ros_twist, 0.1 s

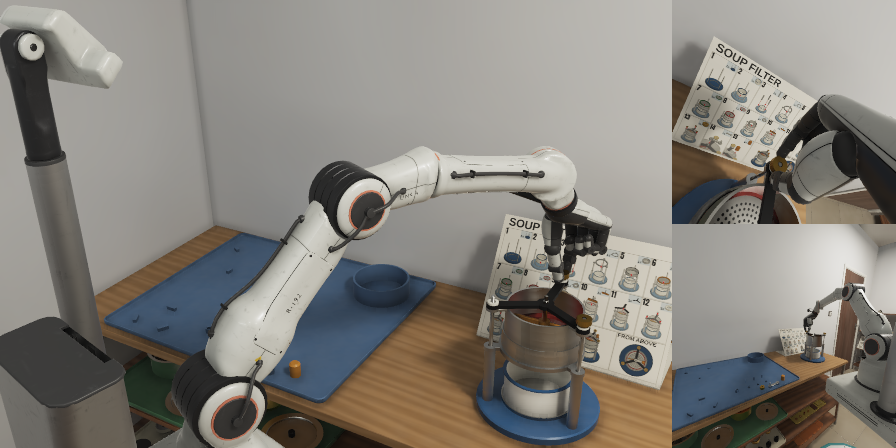R 825 -141 276, 0 0 -100, 100 1 0, 10, tips 17 44 177, 23 86 178, 10 64 99, -14 59 88, -31 58 79. Base. Camera -442 -795 1036, 63 65 -42, 71 -71 -4

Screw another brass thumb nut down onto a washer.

twist: {linear: {x: 0.000, y: 0.000, z: 0.000}, angular: {x: 0.00, y: 0.00, z: 0.00}}
gripper: {position: 0.012}
thumb: {thumb_x: -0.022, thumb_y: -0.099, thumb_z: 0.020}
index: {index_x: -0.011, index_y: 0.093, index_z: 0.020}
middle: {middle_x: 0.000, middle_y: 0.000, middle_z: 0.000}
ring: {ring_x: 0.000, ring_y: 0.000, ring_z: 0.000}
little: {little_x: 0.000, little_y: 0.000, little_z: 0.000}
cmd_vel: {linear: {x: 0.000, y: 0.000}, angular: {z: 0.00}}
